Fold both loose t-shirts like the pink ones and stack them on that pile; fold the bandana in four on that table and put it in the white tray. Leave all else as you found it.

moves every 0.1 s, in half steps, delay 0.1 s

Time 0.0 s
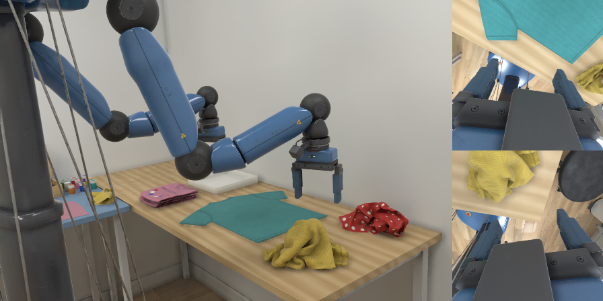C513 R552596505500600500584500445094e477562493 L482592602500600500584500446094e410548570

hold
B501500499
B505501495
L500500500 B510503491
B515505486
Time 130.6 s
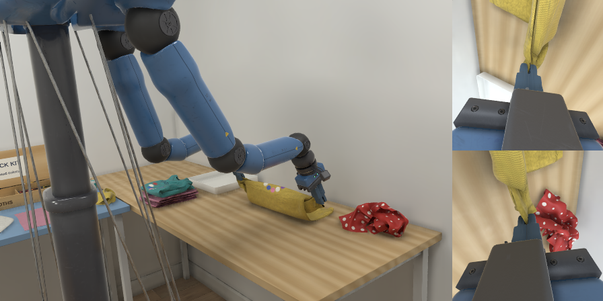C513 R570626579534591525574458553004e496562508 L506626668534591525426542447003e436572592

R452522461489502513500 L448522463490500515500
R447516457488500514500 L444514461490500518500
R443512455487500517500 L443510459490500518500
R440510454487500517500 L440510457489500516500
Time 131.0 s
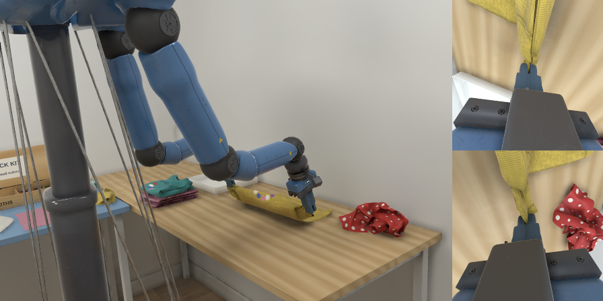C513 R559630571525595518577469555004e491566503 L495630660525595518423531445003e432574588

R441510456487500517500 L440510457489500516500
R444512456487500517500 L441512458488500519500
R447518457487500517500 L445516463488500519500
R452526461487500517500 L452524466490500518500
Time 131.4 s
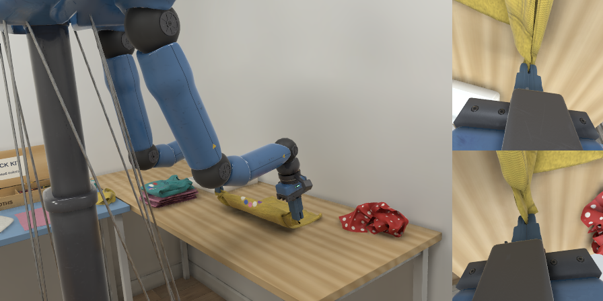C513 R547632563514599509580483558004e486569498 L483632651514599509420516443003e427575583

R460532468489500516500 L457532470490500518500
R468536473490500515500 L464536475490500515500
R476532479491500512500 L475530482493500511500
R484524484493500509500 L481522488496500509500
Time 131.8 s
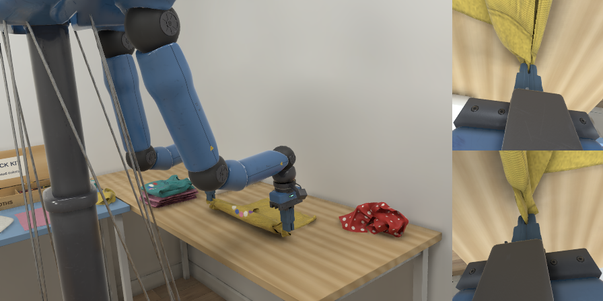C513 R539638557504600503581495558004e484570497 L476638646504600502419505442003e425575580

R489512490 L489512493
L495504496499500503500
hold
hold
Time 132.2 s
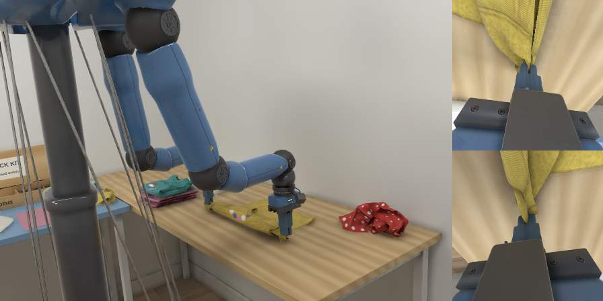C513 R537641556500600501581499559004e484570497 L473641644501600500419501442003e425575580

R507490500499502498500 L508488505502500499500
R516476507501502495500 L516474511504500495500
R524462516504500491500 L525460515507500491500
R529452522507500489500 L533450520510500489500
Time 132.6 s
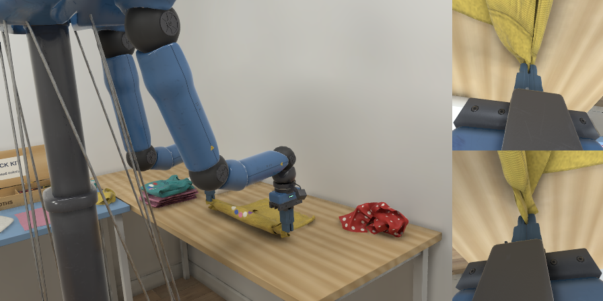C513 R539637557503600502581496558004e484570497 L476637646503600502419504442003e426575581

R535444524509500488500 L537444523510500489500
R538444524509500488500 L538444524509500488500
R536444525508500486500 L538444524511500487500
R536446525508500486500 L538444524511500487500
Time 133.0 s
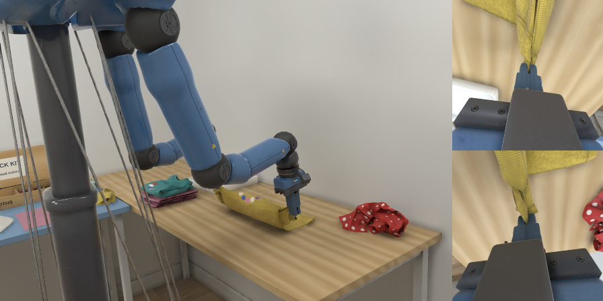C513 R547625563513599509580484557004e486569498 L484626651513599509420516443003e427575583

R536446525509500488500 L538444524509500488500
R537446527509500488500 L538444524509500488500
R539446526508502486500 L539444526511500487500
R539444526508502486500 L539444526511500487500
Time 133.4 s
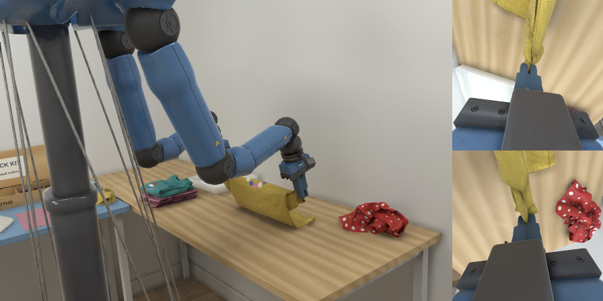C513 R555614570522596516578473556004e488568501 L492613657523596516422528444003e430574586

R536442525509500488500 L539440526509498488500
R536438525509500488500 L539436526509498488500
R538434524508500486500 L536434525509500488500
R538436524508500486500 L536434525509500488500
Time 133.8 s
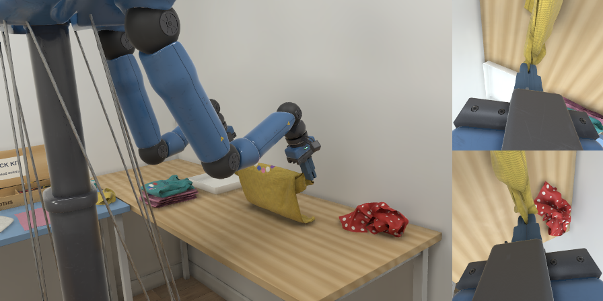C513 R563600575532592522575462553004e492565505 L501600663531592523425539446003e434573590

R539436526509500488500 L539434526509500488500
R539436526509500488500 L539436526509500488500
R539442526509500488500 L539440526509500488500
R540448528509500488500 L540446528511500487500
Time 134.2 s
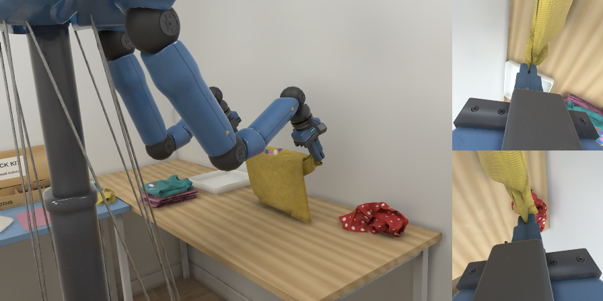C513 R572586581540587528571451551004e496562509 L509586669540587529429549449003e439570596

R541454529508500486500 L541454529511500487500
R542462528508500486500 L543464530509500488500
R546474531511500487500 L547472533509500488500
R551484535509502488500 L551482535509500488500
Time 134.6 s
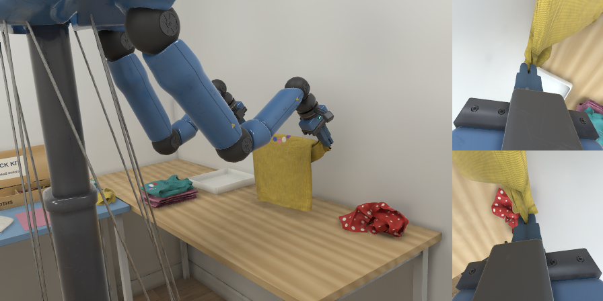C513 R581577588548581533566442547004e501557513 L518577676548581534434559453003e444567601

R559490542509502488500 L561488541509500488500
R567492546509500488500 L571490549509498488500
R567494546509500488500 L570494552507498489500
R563494544507500489500 L564494546508500490500
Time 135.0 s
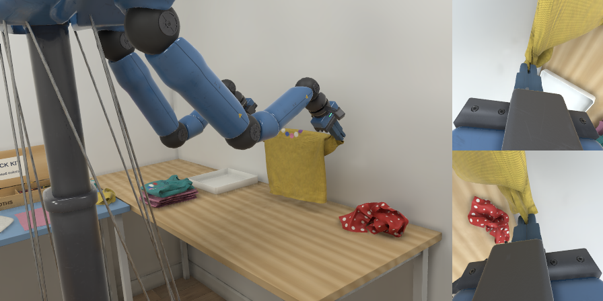C513 R594575598555574538561433543004e507550519 L532574685555574539440567456003e450563607

R551496535507500489500 L550494533510500489500
R535502524507500491500 L530500519508500490500
R519530512 L510530506502500496500
R508558505498500501500 L498558497499500503500
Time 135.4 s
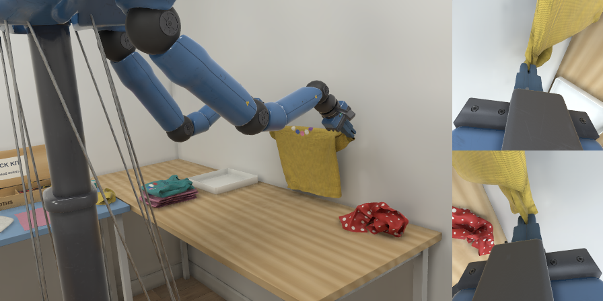C513 R604575605559569542556427540004e513542524 L542575692559568542444573460003e455559611

R498568497495500508500 L487566489495500508500
R487562489493502511500 L479562484492498510500
R473556479493502511500 L468554477493498511500
R459550471491500512500 L457548470493500511500
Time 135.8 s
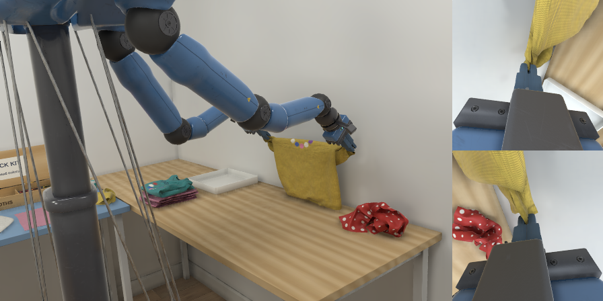C513 R603588604555574539560432542004e514539525 L538589690555573540441568457003e453561609

R451546464491500512500 L448544463491500512500
R447544462491500512500 L444542461492500514500
R451548464489500513500 L448544463492500514500
R455550466489500513500 L452546466490500515500
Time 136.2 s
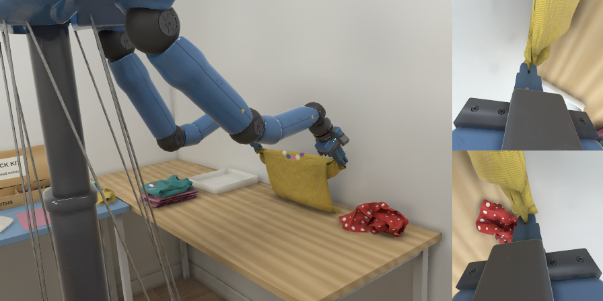C513 R593598597548581534566441547004e509547520 L527599682548580535435559453003e448565604

R457552470489500516500 L454548469489500516500
R457554470487500517500 L455550471487500517500
R457552467487500517500 L457550470487500517500
R457550467489500516500 L456550468490500518500
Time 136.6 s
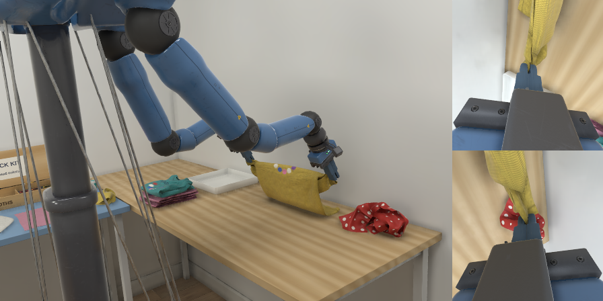C513 R584610590538589526572454551004e506552518 L518610675538588527428547448003e443568600

R457550467489500516500 L454548469490500518500
R456550468487500517500 L456548468489498516500
R456550468488500519500 L457548470489498516500
R456552468488500519500 L457548470488500519500
